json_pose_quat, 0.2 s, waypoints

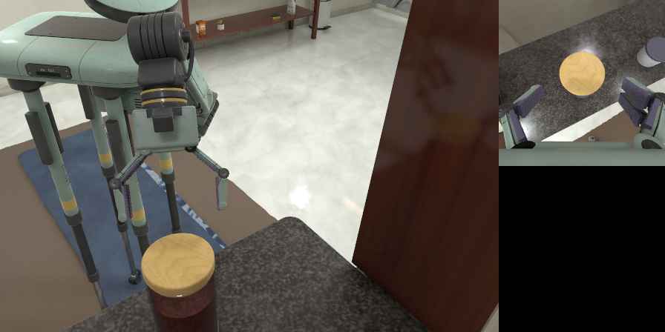R 451 -645 1293, 19 -56 -81, -94 -33 0, 120. Camera 623 -1044 1695, -13 79 -60, 99 17 1
{"arm": {"position": [0.451, -0.645, 1.293], "rotation": [0.180, 0.775, -0.551, 0.253], "gripper": 0.120}}

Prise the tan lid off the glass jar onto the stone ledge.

{"arm": {"position": [0.456, -0.659, 1.282], "rotation": [0.185, 0.773, -0.549, 0.258]}}
